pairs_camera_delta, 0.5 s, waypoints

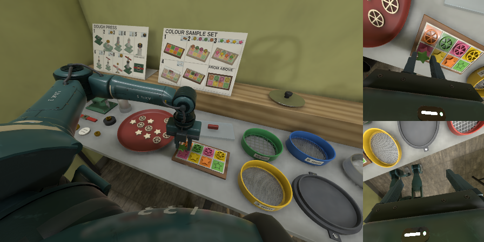R 377 171 197, 0 74 67, 87 33 -37, 110. L 6 96 508, -2 74 67, 98 15 -14, 34. Base. Head 30 42. Camera 480, 0 -74 -67

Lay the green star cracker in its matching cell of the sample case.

R: position x=+0 y=+0 z=+0 rotation rx=+0.1 ry=+0.0 rz=+0.0 | L: position x=+126 y=+42 z=-30 rotation rx=+0.3 ry=-5.3 rz=-5.6 grip=-3 | base forward=+0 left=+0 turn_left=+0.0 | head pan=-0.1 tilt=+0.0
